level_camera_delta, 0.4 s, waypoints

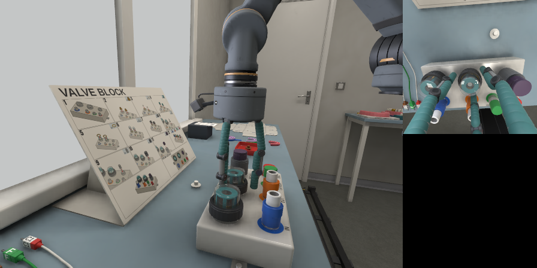R 77 194 399, 1 100 0, -36 1 93, 70. Camera 269, 1 22 97, 100 -3 0

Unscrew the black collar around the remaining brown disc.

R500457500500498500500
